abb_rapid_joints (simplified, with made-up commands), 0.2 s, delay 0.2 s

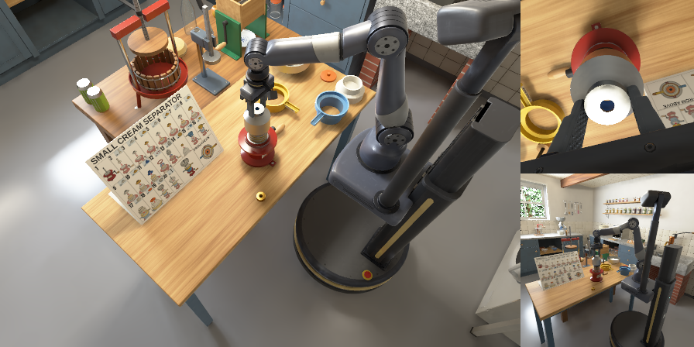R joints -32 26 78 0 76 33, 443 244 265, 0 1 -100, 1 100 1, 48. Torso joints 481. Base. Camera -66 838 1155, 33 -39 -86, -76 -65 1
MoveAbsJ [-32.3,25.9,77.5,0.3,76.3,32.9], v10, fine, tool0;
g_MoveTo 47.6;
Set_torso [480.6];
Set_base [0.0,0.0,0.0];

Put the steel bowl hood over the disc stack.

MoveAbsJ [-32.2,27.9,81.4,0.3,70.4,32.8], v150, fine, tool0;
g_MoveTo 35.0;
Set_base [0.0,0.1,0.0];
